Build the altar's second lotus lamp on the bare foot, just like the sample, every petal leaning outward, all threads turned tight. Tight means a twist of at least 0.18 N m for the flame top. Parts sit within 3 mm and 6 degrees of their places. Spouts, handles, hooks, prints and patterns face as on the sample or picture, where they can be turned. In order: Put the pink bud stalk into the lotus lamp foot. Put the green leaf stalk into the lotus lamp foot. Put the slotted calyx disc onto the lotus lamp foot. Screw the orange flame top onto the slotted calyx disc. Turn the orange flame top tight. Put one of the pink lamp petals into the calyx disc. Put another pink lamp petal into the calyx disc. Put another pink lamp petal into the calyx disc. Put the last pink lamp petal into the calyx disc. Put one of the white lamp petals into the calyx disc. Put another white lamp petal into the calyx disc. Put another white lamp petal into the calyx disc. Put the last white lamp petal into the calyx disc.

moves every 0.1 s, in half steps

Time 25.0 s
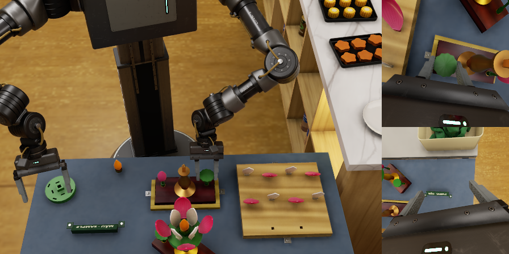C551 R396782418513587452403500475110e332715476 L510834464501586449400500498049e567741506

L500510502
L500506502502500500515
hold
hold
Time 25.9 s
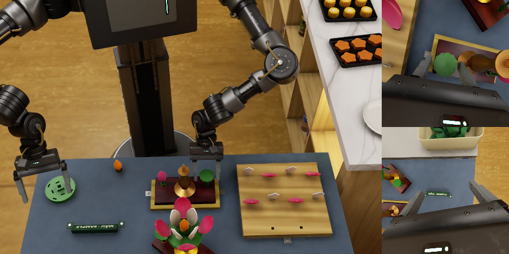C551 R396782418513587452403500475110e332715476 L509834464501587450400499498064e566742506

R494514517500498500460 L501478504
R488528536498494500460 L502456511500500500503
R479546559496492499460 L513432513502500500500
R474560574497490497460 L530424511504500499500e529442496
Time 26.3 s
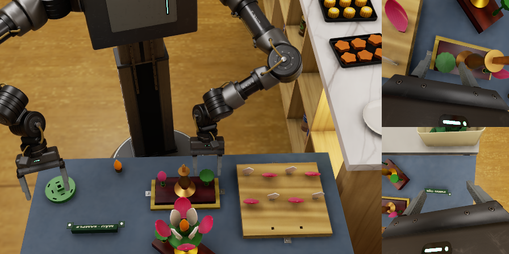C551 R394787424514586451404500472091e328717480 L511827466500587450400499498067e569737505

R471568584497488497460 L562442495508500500500e549434511
R471568586497486497471 L591468479515500499500e561446528
R473570586496486499500 L607484468518500500500e563458538
R473570584496486499500 L610486467518500500500e553462536
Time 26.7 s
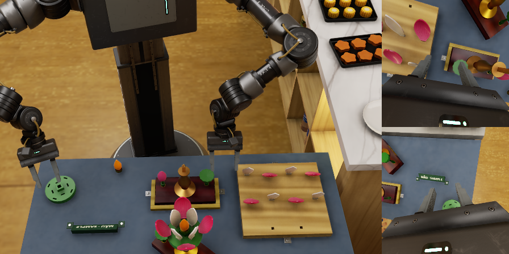C551 R389800440519585451407500464048e317722495 L524818464501590457400500498067e580726510

R473570584497488497500 L607486468516500500500e544466532
R469568585497488497500 L605486470516500500500e533470526
R470566581497488497500 L603486467516500500500e523472517
R473564576495488497500 L605488468516500500500e514470509
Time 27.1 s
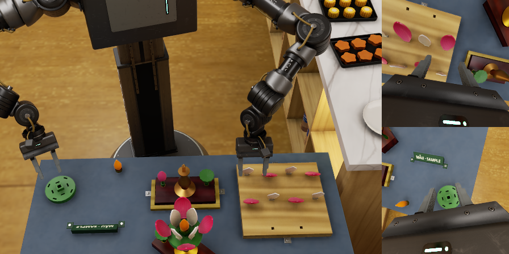C551 R383814457524584451410500456048e309724507 L546815457500595468400500498067e587719515

R479550559495490497500 L607488468516500500500
R483532541496494499500 L607486468516500500500
R494516519 L603488469516500500500
R499506506 L595488470516500500500
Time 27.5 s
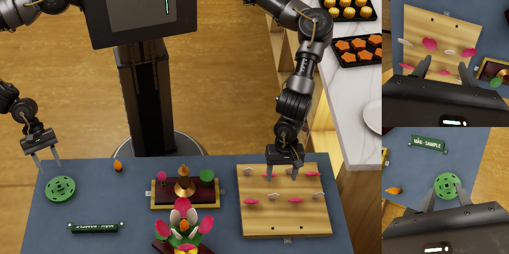C551 R378823469528582450413500451048e308726512 L568813451500598480400500498067e587715515

L577490476512500501500
L551492484508498500500
L526496493
L509498498
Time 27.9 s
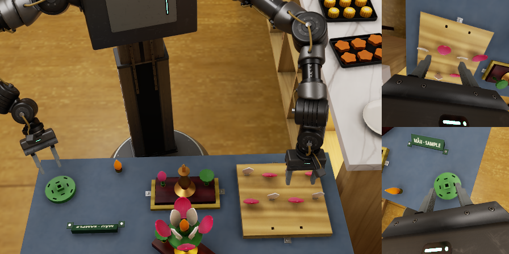C551 R378824469528582450413500451048e308726512 L582811446500599488400499498067e583715510

hold
hold
R506522493
R509548488
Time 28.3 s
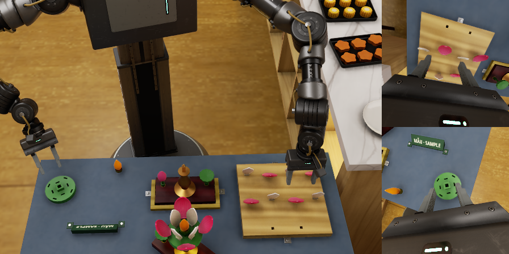C551 R379825468528582450413500451048e308727512 L583811446500599488400500498067e583715510

R513572480
R513580478
R513572480e533550472
R507552487
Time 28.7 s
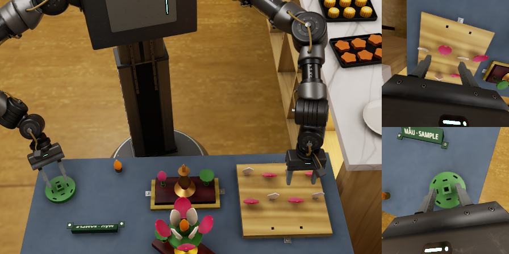C551 R381840464528582450413500451048e314739506 L583811446500599488400500498067e583715510

R504526493
hold
R500500500
hold
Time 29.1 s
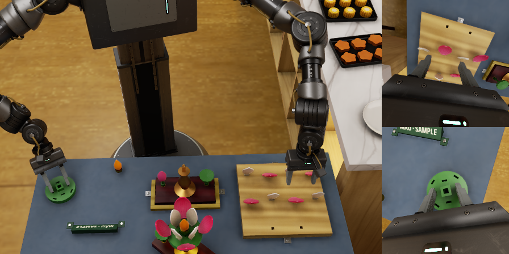C551 R382844463528582450413500451048e316741505 L583811446500599488400500498067e583715510

R500500500500498500472
hold
R500500500500500500500
hold
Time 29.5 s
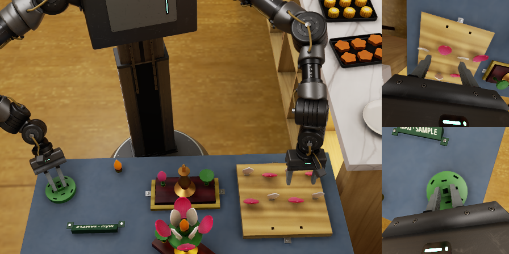C551 R382844463528582450413500450024e316741505 L583811446500599488400500498067e583715510

hold
hold
R500500500500500500496
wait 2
R500478500
R502456500
R516434500502496500500
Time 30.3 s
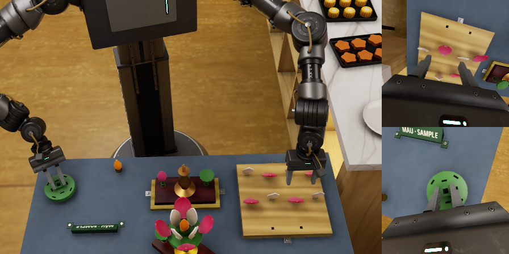C551 R382840463528582450413500451023e315739505 L583811446500599488400500498067e583715510

R539426500502490502500
R568434499503480503500
R591450497503474503500
R605460496505470503500
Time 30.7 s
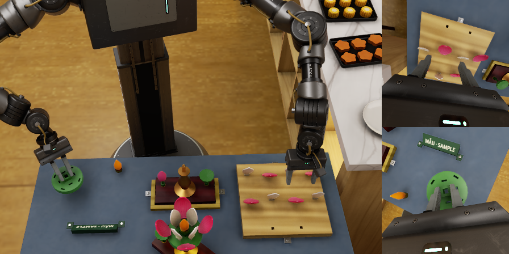C551 R394827463533583455420499440023e316735502 L583811446500599488400500498067e583715510

R607462497503470503500e552512430
R607462497503470503500
R607462499503470503500
R605462498503470503500
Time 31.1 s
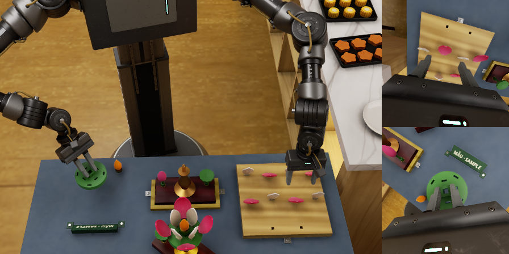C551 R414820463539585464432499426023e327737486 L583811446500599488400500498067e583715510

R605462498502470502500
R605462498502470500500
R607460499502470500500e592484428 L500500500
R605460498502472498500e594476435
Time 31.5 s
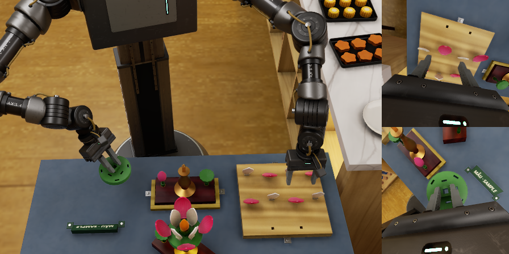C551 R438811462545586475452500412023e345736471 L583811446500599488400500498067e583715510

R605460498500472498500
R604462500500470498500
R603460498498470498500
R603460498499470496500
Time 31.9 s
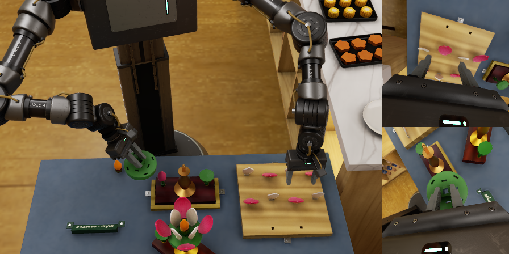C551 R457804462550585485469501405023e365731461 L583811446500599488400500498067e583715510

R603460498499472496500
R605460498499472494500
R603462498499472494500
R592476500499474494500
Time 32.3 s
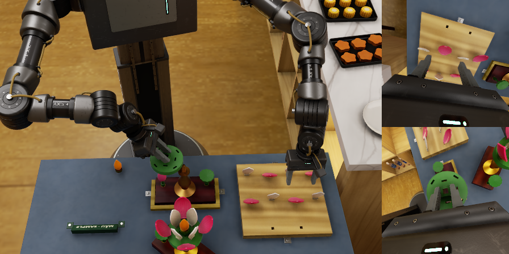C551 R482795462555583497492501400023e383728456 L583811446500599488400500498067e583715510

R576492498497478495500
R545516500499486496500
R516530500
R498524502
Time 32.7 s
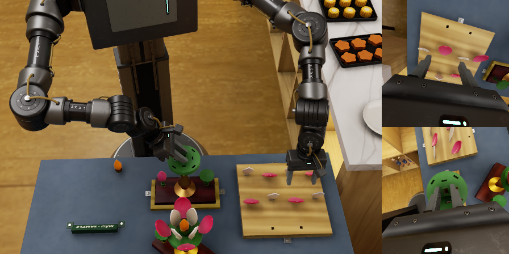C551 R492797461557582502503501400023e391730456 L583811446500599488400500498067e583715510

R496508501
hold
hold
R502504498e504494499
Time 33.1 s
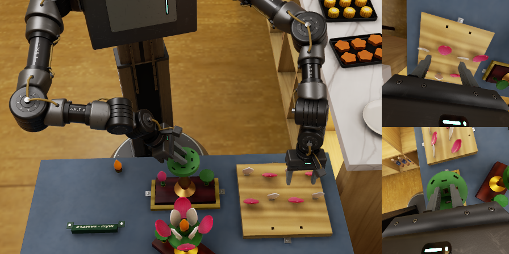C551 R492798461558582502503501400023e391731456 L583811446500599488400500498067e583715510

R501508496500502502500
R498512498
R498518500
R500518500
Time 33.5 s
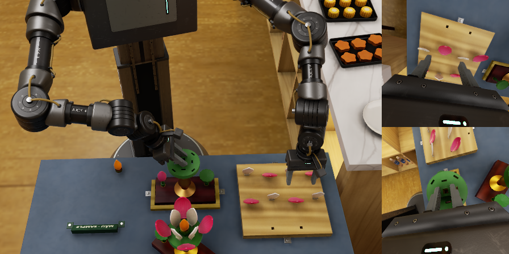C551 R492801461557582501502500400023e392731456 L583811446500599488400500498067e583715510

R500514500
R500508502
hold
hold
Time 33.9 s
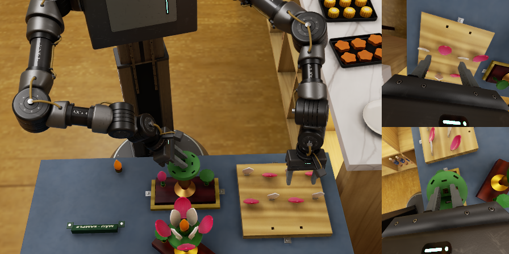C551 R492803461557582501502500400023e392733456 L583811446500599488400500498067e583715510

hold
R500516500
R500532500
R500534500
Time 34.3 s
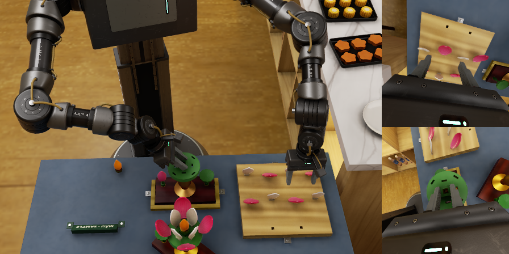C551 R492806461557582501502500400023e392735457 L583811446500599488400500498067e583715510

R500522500
R500512500
R500504500498500500500
hold
